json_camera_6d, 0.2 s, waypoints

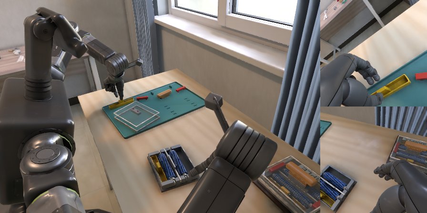R 122 142 576, -44 51 74, 83 -10 55, 96, tips 15 -12 123, 21 106 124, 4 106 125, -13 107 122, -28 104 102. L -189 -51 1144, 9 84 53, 50 42 -76, 22, tips 15 -29 125, 24 -65 125, 7 -66 125, -10 -41 66, -21 -40 60. Base. Camera 600, -9 -84 -53
{"right": {"position": [0.122, 0.142, 0.576], "rotation": [-0.356, -0.855, 0.378, 0.826, -0.099, 0.555], "gripper": 0.096, "thumb": [0.015, -0.012, 0.123], "index": [0.021, 0.106, 0.124], "middle": [0.004, 0.106, 0.125], "ring": [-0.013, 0.107, 0.122], "little": [-0.028, 0.104, 0.102]}, "left": {"position": [-0.189, -0.051, 1.144], "rotation": [0.861, -0.334, 0.383, 0.500, 0.420, -0.757], "gripper": 0.022, "thumb": [0.015, -0.029, 0.125], "index": [0.024, -0.065, 0.125], "middle": [0.007, -0.066, 0.125], "ring": [-0.010, -0.041, 0.066], "little": [-0.021, -0.040, 0.060]}, "base": [0.000, 0.000, 0.000]}

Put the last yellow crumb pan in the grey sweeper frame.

{"right": {"position": [0.123, 0.142, 0.576], "rotation": [-0.356, -0.855, 0.377, 0.826, -0.099, 0.555], "gripper": 0.096, "thumb": [0.015, -0.012, 0.123], "index": [0.021, 0.106, 0.124], "middle": [0.004, 0.106, 0.125], "ring": [-0.013, 0.107, 0.122], "little": [-0.028, 0.104, 0.102]}, "left": {"position": [-0.187, -0.040, 1.151], "rotation": [0.865, -0.330, 0.377, 0.493, 0.423, -0.760], "gripper": 0.013, "thumb": [0.015, -0.034, 0.125], "index": [0.024, -0.060, 0.125], "middle": [0.007, -0.061, 0.125], "ring": [-0.010, -0.040, 0.065], "little": [-0.021, -0.040, 0.059]}, "base": [0.000, 0.000, 0.000]}
